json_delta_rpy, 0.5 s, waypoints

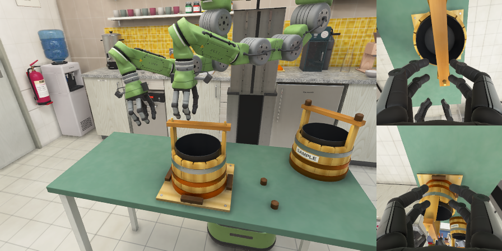R 467 -419 1043, 13 31 -94, -99 3 -13, 40, tips 19 -28 146, 18 28 147, -18 28 146, -18 -28 146. L 497 -248 1092, 1 0 -100, 99 -13 1, 40, tips 18 28 146, 18 -28 146, -18 -28 146, -18 28 146. Base. Camera 1165 -73 1370, -88 -22 -43, -23 97 -4

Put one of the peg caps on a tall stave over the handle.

{"right": {"position": {"x": -0.2, "y": 0.2, "z": 0.2}, "grip": 0.31, "thumb": {"thumb_x": 0.0, "thumb_y": 0.6, "thumb_z": 0.0}, "index": {"index_x": 0.0, "index_y": 0.0, "index_z": 0.1}, "middle": {"middle_x": 0.0, "middle_y": -0.3, "middle_z": -0.3}, "ring": {"ring_x": 0.0, "ring_y": -0.1, "ring_z": -0.1}}, "left": {"position": {"x": -74.5, "y": 26.3, "z": 4.1}, "rotation": {"roll": 0.0, "pitch": 0.6, "yaw": -43.4}, "thumb": {"thumb_x": 0.0, "thumb_y": 0.1, "thumb_z": 0.0}, "index": {"index_x": 0.0, "index_y": -0.3, "index_z": -0.1}, "middle": {"middle_x": 0.0, "middle_y": -0.1, "middle_z": -0.1}, "ring": {"ring_x": 0.0, "ring_y": 0.3, "ring_z": -0.1}}, "base": {"forward": -0.1, "left": -0.1, "turn_left": 0.0}}
